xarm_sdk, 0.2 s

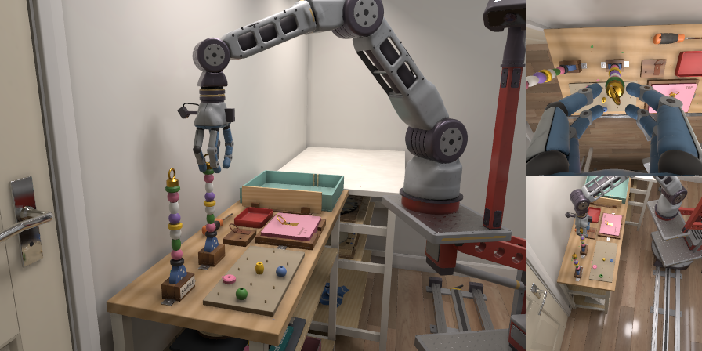R 920 142 1033, 0 0 -100, -41 -91 0, 34, tips 19 -25 146, 18 25 146, -18 24 146, -18 -25 147. Base. Camera 899 1130 1243, -9 -97 -24, -100 10 -1
arm.set_servo_cartesian([919.6, 142.2, 1033.4, -179.8, 0.1, -24.2])
arm.set_gripper_position(228)
arm.move_thumb(18.8, -24.9, 146.3)
arm.move_index(18.4, 24.9, 146.4)
arm.move_middle(-18.4, 24.4, 146.5)
arm.move_ring(-18.4, -24.8, 146.6)
base.move(0.0, 0.0, 0.0)

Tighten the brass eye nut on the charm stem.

arm.set_servo_cartesian([917.9, 133.8, 1033.4, -179.8, 0.1, 4.8])
arm.set_gripper_position(231)
arm.move_index(18.4, 24.8, 146.2)
arm.move_middle(-18.4, 24.3, 146.1)
arm.move_ring(-18.4, -24.7, 146.0)
base.move(0.1, 0.1, 0.0)
